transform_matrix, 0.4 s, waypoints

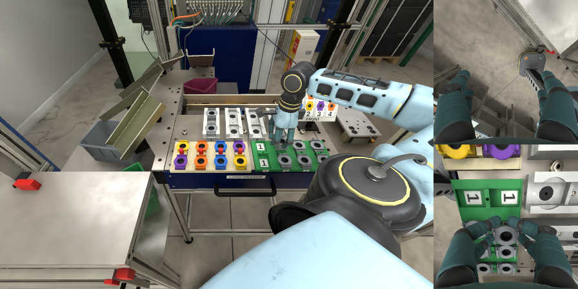R 292 -493 54, 0 0 -100, 74 -67 0, 9, tips 19 -15 128, 19 10 127, -19 29 131, -19 -28 131. L 327 464 448, 0 0 -100, 0 -100 0, 112, tips 19 66 131, 19 -66 131, -19 -66 131, -19 66 131. Base. Head -42 48. Camera 110 -53 505, 50 -45 -74, -67 -74 0
right matrix: 0.667 0.745 -0.003 0.292 0.745 -0.667 0.002 -0.493 -0.001 -0.003 -1.000 0.054; gripper: 0.009; thumb: 0.019 -0.015 0.128; index: 0.019 0.010 0.127; middle: -0.019 0.029 0.131; ring: -0.019 -0.028 0.131
left matrix: 1.000 0.000 -0.001 0.327 0.000 -1.000 0.000 0.464 -0.001 0.000 -1.000 0.448; gripper: 0.112; thumb: 0.019 0.066 0.131; index: 0.019 -0.066 0.131; middle: -0.019 -0.066 0.131; ring: -0.019 0.066 0.131
base: 0.000 0.000 0.000
head: -0.732 0.839

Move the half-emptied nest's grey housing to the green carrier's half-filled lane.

right matrix: 0.662 0.749 -0.003 0.291 0.749 -0.662 0.002 -0.493 0.000 -0.004 -1.000 0.037; gripper: 0.008; thumb: 0.019 -0.014 0.128; index: 0.019 0.011 0.127; middle: -0.019 0.009 0.126; ring: -0.019 -0.009 0.126
left matrix: 1.000 0.000 -0.001 0.328 0.000 -1.000 0.000 0.464 -0.001 0.000 -1.000 0.448
head: -0.730 0.838
